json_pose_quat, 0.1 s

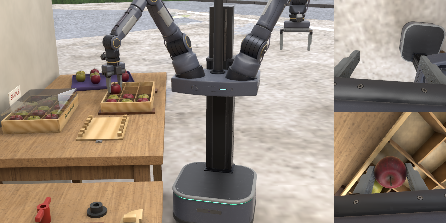R 451 -427 69, 0 0 -100, -86 50 0, 54. L 253 400 251, 0 0 -100, 0 -100 0, 110. Base. Camera 2260 348 578, -91 -26 -31, -27 96 -3
{"right": {"position": [0.451, -0.427, 0.069], "rotation": [0.001, 0.498, -0.867, 0.000], "gripper": 0.054}, "left": {"position": [0.253, 0.400, 0.251], "rotation": [0.001, -1.000, 0.000, 0.001], "gripper": 0.110}, "base": [0.000, 0.000, 0.000]}

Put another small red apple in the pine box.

{"right": {"position": [0.451, -0.428, 0.067], "rotation": [0.002, 0.497, -0.868, 0.000], "gripper": 0.046}}
